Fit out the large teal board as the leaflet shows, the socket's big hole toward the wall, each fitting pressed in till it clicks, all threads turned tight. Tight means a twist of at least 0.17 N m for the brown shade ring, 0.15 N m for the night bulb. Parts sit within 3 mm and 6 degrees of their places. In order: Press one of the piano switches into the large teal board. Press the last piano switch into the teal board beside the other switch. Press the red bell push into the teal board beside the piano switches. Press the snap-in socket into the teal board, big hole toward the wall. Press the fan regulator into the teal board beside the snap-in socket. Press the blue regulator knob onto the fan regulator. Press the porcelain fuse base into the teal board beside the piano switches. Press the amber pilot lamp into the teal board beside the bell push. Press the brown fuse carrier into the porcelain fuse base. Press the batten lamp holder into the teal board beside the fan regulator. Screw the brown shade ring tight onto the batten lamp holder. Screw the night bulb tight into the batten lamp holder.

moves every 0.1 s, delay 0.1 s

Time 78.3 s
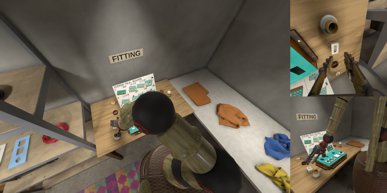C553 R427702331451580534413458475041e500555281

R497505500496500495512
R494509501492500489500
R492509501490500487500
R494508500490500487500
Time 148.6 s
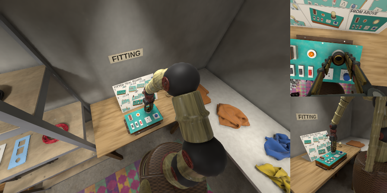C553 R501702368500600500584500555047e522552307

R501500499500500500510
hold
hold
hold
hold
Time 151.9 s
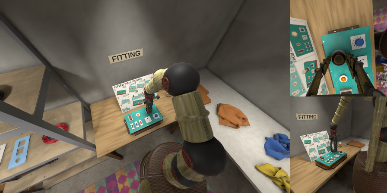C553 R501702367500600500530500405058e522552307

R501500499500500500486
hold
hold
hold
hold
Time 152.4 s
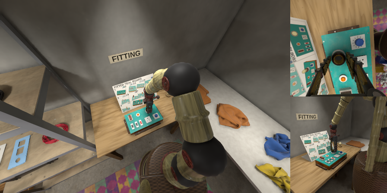C553 R501702367500600500530500405053e522552307

hold
hold
hold
R501501499500500500493
R501501499500512500504
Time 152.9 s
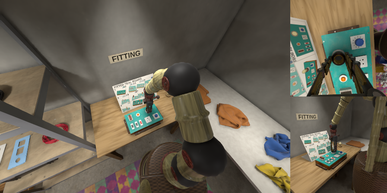C553 R501702367500600500530500404048e522552307

R501501499500532500500
R501501499500544500500
R501501499500547500500
R501501499500547500500
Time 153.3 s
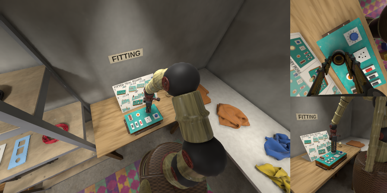C553 R501702367500600500491500400048e522552307

R501501499501547500500
R501501499501547500500
R501501499500548500500
R501501499500548500500
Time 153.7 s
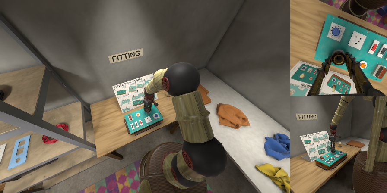C553 R501702367500600500428500430047e522552307

R501501499500547500500
R501501499500539500500
R501501500500528500500
R501501500500521500500
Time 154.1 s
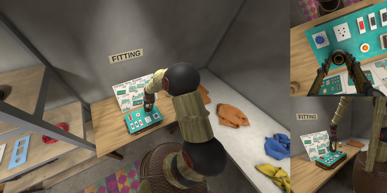C553 R501702367500600500401500490047e522552307

R500501500500519500500
R500501500501519500500
R500501500501519500500
R500501500500515500500
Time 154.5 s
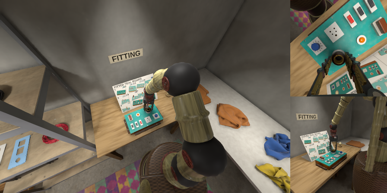C553 R501702367500600500402500519047e522552307

hold
hold
R501500499500500500500
hold
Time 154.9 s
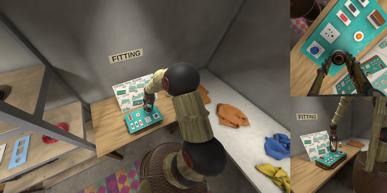C553 R501702367500600500405500532047e522552307

hold
hold
hold
R501500499500500500515
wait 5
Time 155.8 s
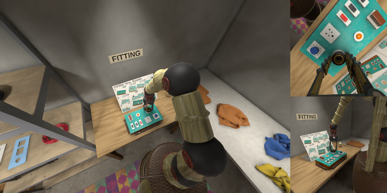C553 R501702367500600500405500531053e522552307

hold
hold
R500496499
R500486500
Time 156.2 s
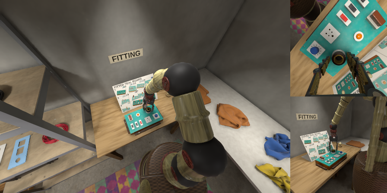C553 R501702367500600500405500531063e522552307

R502478502501500500500
R507475505502499500500
R515479511503496501500
R525487520505491501500
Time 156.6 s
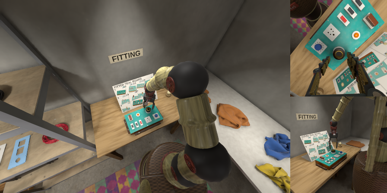C553 R502693369500600502405499530063e524548303

R532493527508487501500
R532497527510486500500
R530499525510486499500
R529500524510485498500
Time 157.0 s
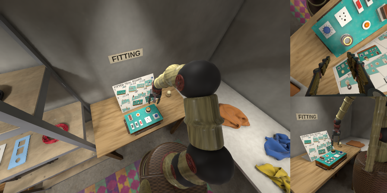C553 R514690380497599514401495512063e530546301

R528500523511486497500
R526501522511486496500
R525500521511486495500
R525500521511487494500
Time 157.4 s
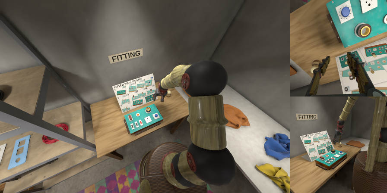C553 R526690391496596527401499489063e535547302

R525500520511487493500
R525500521511487493500
R525500521510488492500
R526500521510488491500
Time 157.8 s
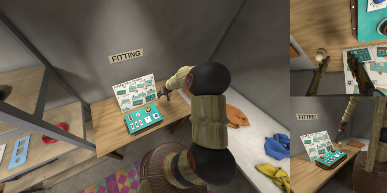C553 R536689400498591542405512471063e539549304

R526501522510488491500
R528501522509489490500
R529501523509489490500
R531499525509490489500
